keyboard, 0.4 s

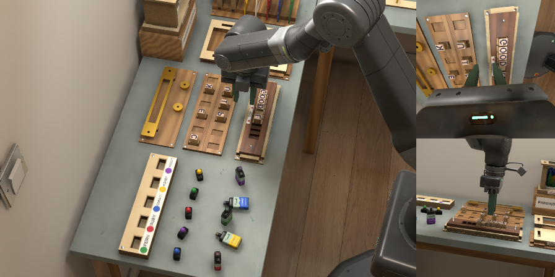R 67 1368 1089, 0 100 0, 98 0 -22, 30. Camera 1432, -1 82 58, 100 2 0

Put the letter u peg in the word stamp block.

> a34 f9 w46
